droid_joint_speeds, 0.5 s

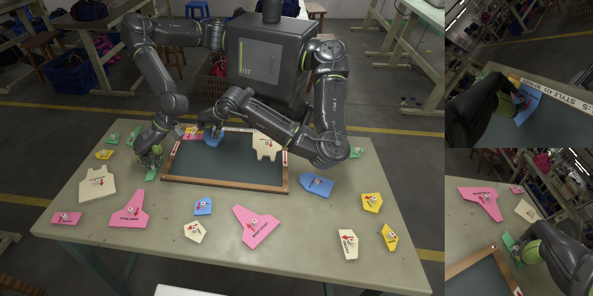R joints 109 23 -123 99 -114 76 -63, 547 -140 25, 3 -1 -100, 82 -56 3, 1, tips 15 34 125, 16 58 126, 6 44 74, -10 41 66, -22 39 60. L joints 63 23 -69 117 80 -70 -13, 318 -61 31, 0 -5 -100, 16 99 -5, 2, tips 15 -34 124, 16 -56 126, 6 -45 64, -10 -42 58, -22 -41 53. Torso joints 303. Base. Camera 867 366 608, -60 -42 -69, -55 84 -3

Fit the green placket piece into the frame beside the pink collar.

[0.00, 0.00, 0.00, 0.00, 0.00, 0.00, 0.00, 1.00, 0.000, 0.013, -0.003, 0.002, -0.012, -0.003, 0.000, 0.000, -0.011, 0.000, 0.000, -0.008, 0.002, 0.000, -0.009, 0.00, -0.01, 0.00, -0.01, -0.01, 0.00, 0.00, 1.00, 0.000, 0.000, 0.000, 0.000, 0.000, 0.000, 0.000, 0.000, 0.000, 0.000, 0.000, 0.000, 0.000, 0.000, 0.000, 0.000, 0.000, 0.000, 0.000]
